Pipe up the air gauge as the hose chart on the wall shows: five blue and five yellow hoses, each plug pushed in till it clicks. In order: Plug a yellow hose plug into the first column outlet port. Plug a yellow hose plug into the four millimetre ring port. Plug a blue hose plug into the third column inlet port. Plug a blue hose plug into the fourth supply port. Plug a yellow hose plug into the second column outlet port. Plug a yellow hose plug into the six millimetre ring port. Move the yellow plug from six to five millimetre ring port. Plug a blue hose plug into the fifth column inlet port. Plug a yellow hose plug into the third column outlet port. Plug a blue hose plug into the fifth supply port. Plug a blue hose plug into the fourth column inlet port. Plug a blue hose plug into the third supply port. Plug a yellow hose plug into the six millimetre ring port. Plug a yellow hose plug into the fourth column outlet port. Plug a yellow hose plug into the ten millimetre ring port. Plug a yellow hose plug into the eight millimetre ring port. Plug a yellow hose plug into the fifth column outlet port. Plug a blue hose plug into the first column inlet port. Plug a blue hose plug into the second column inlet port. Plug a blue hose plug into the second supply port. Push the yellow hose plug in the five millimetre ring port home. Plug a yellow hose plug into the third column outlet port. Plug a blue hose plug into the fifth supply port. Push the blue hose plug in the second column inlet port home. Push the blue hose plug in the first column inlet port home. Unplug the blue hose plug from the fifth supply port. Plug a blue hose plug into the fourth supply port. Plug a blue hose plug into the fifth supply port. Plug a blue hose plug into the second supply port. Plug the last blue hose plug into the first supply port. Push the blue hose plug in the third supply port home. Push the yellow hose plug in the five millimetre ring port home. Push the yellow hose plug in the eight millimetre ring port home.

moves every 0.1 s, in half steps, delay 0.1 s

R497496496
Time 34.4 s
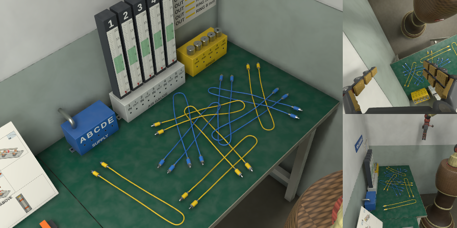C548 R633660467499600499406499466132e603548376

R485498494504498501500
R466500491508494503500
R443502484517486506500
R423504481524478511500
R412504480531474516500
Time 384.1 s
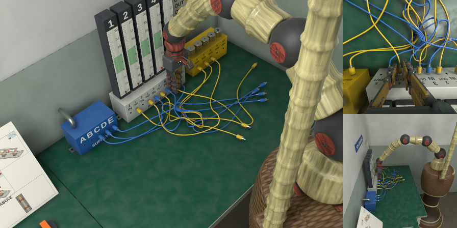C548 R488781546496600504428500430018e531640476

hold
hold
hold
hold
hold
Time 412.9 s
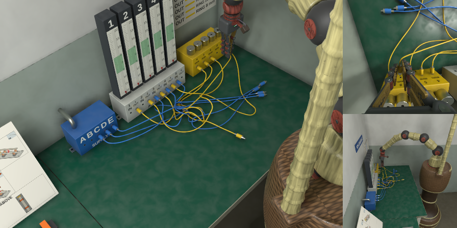C548 R544774586496600503423499437012e569643501

R490530514
R495516505
hold
hold
hold
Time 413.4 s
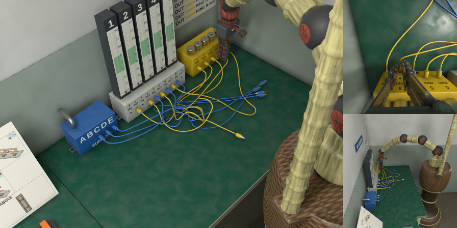C548 R541781590495600504428500431012e568651504

hold
hold
hold
hold
hold
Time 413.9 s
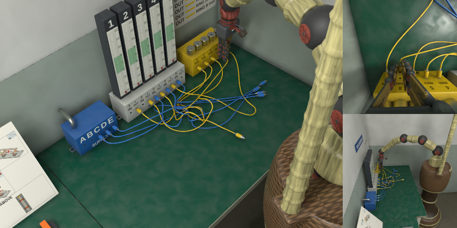C548 R541782590495600504428500431012e568651504

hold
hold
hold
R498496502500498498500
R495494507
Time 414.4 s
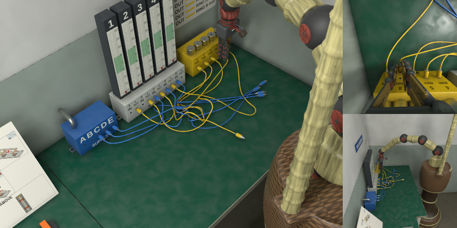C548 R542781590495600504428500431012e568651504

R491494509500498498500
R490494512
R490496512
R490492514
R486492516
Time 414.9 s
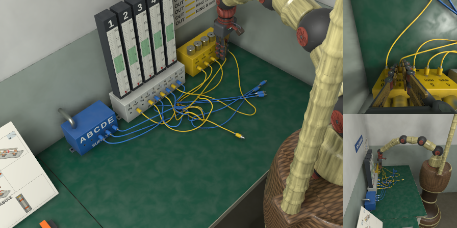C548 R539781593497600503429500430012e566655505

R484490518
R484490518
R490490512
R498492502
R505494495
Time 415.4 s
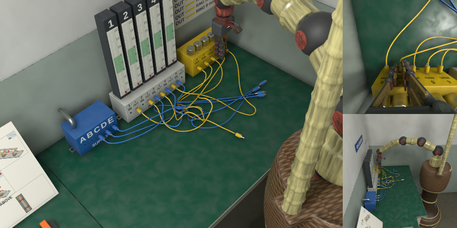C548 R538781594498600502429500430012e565659505

R505496495
R505494495
hold
hold
hold
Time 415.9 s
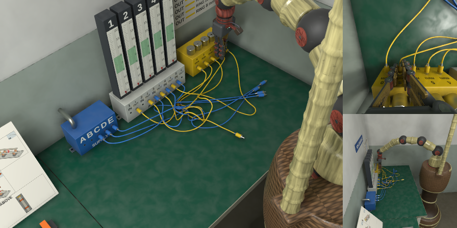C548 R538782594497600504429500430012e566656505

hold
hold
R505494495500500500510
R505494495500500500506
hold
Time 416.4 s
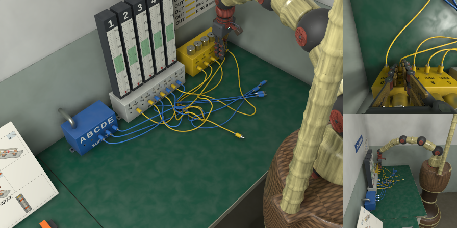C548 R538782594497600504429500430012e566655505

hold
hold
hold
hold
hold
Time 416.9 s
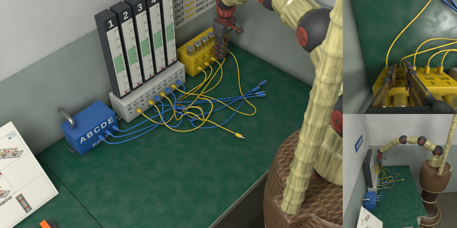C548 R539781594497600504429500430018e566655505

hold
hold
hold
hold
R502492498
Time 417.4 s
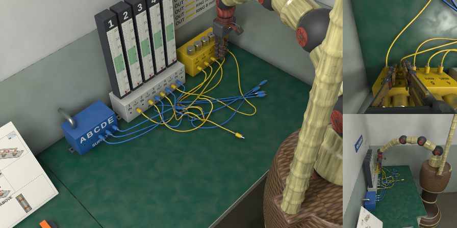C548 R539781594497600504429500430018e566655505

R501472494
R503448490500502500514
R505434475500510502500
R506436455500520500500
R507454434498536500500
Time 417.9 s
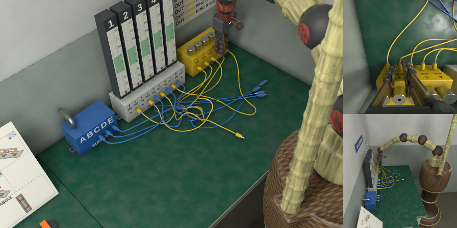C548 R539773591496600504427500432018e567646502

R506472424498550500500
R507488420498556500500
R507492420498558500500
R509496420498560500500
R509496424498562500500
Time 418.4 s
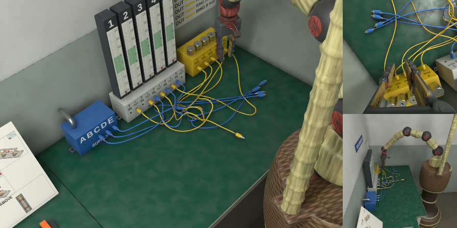C548 R540766572498600506404500471032e567628492

R508496426498562500500
R506496428498564500500
R506498428498564500500
R508498430498564500500
R509496432498564502500
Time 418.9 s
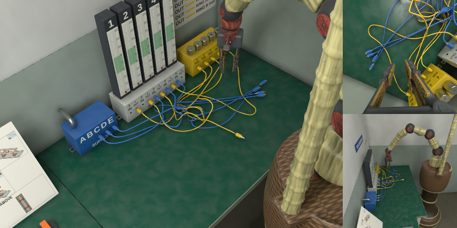C548 R542766552502600505404500529032e565618483

R509496432498566502500
R508498430498566500500
R508498430500564500500
R506498430500564500500
R506496430498564500500
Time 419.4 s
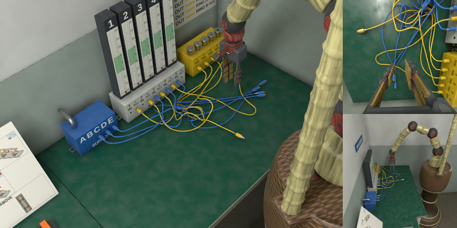C548 R543766533504600504439500579032e565611475

R508496430498566500500
R508498430498564502500
R508498428498562502500
R510496426498562500500
R509496424500562500500
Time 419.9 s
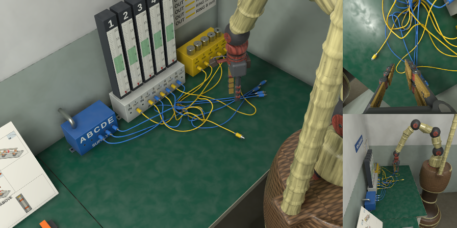C548 R544766515505600501494500600032e564606467

R507498422500560500500
R509502418498558502500
R509506418498556502500
R508516426498546500500
R508528440498534500500
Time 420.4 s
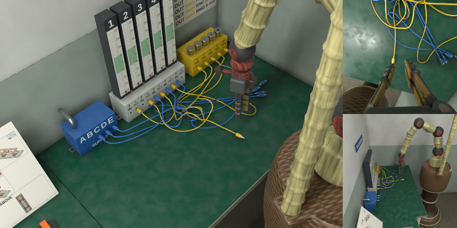C548 R546767493504600498548500588032e564602458

R505538463498518500500
R504538483
R501524496
R502506498500500502500
hold
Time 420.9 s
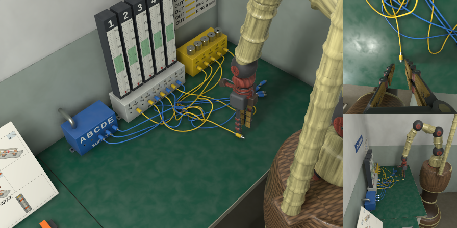C548 R546776485504600497562500579032e561607459

hold
R495514509500500500494
R486534518
R485550520e467548541
R486552518502500500500e469552537
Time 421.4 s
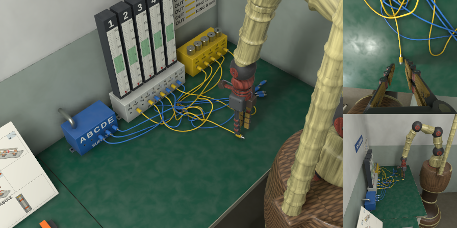C548 R545780486504600497562500579032e559611462

R493544509e478544527
R500532500
R502512500
hold
R504498497
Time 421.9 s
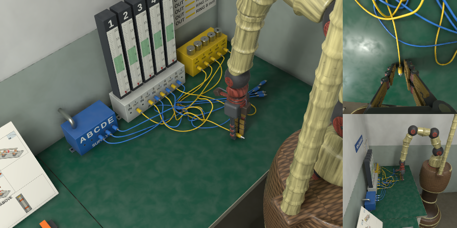C548 R543790489504600497562500579026e554620468

R502498498500500500474
hold
hold
hold
hold
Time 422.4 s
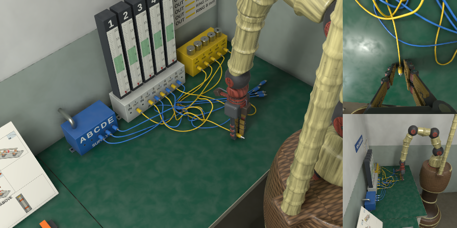C548 R543790489504600497562499579023e554620468

hold
hold
hold
hold
hold
